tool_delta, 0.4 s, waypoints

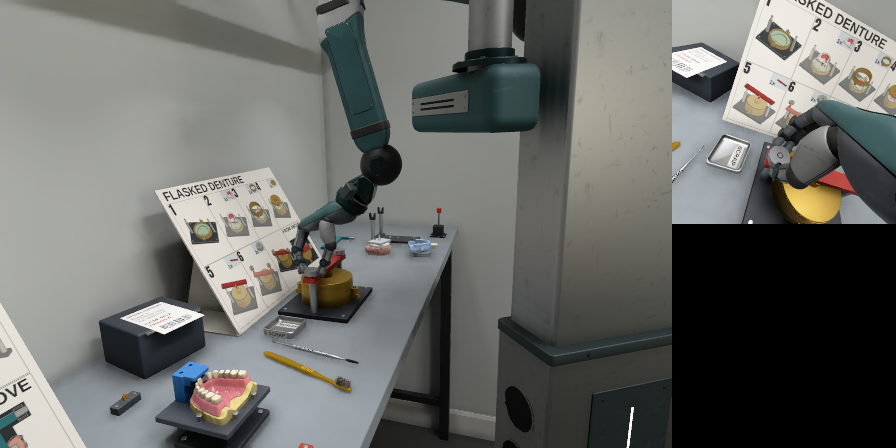R -58 264 799, -17 95 -24, -83 0 56, 21, tips 11 28 124, 24 64 125, 6 66 125. Base. Camera 364, -1 22 98, 100 4 0

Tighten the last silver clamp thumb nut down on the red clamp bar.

R499501500500500500519t502490500i500510500m500509500 B500500500
